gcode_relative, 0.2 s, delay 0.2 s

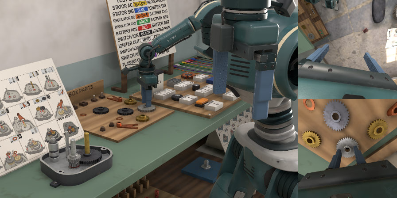R 166 -570 42, 0 0 -100, 3 -100 0, 38. L 362 447 418, 0 0 -100, 0 100 0, 110. Base. Camera 696 994 635, -31 -89 -33, -95 33 0

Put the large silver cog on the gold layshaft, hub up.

T1 G91 G1 X0.0 Y-0.2 Z-1.0
